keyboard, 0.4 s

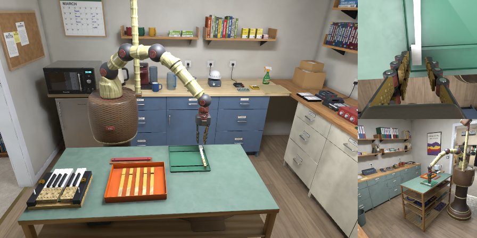R 165 770 1324, -1 100 0, -100 -1 -7, 30. Base. Camera 853, 1 42 91, 100 -2 0

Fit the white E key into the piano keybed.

> f3
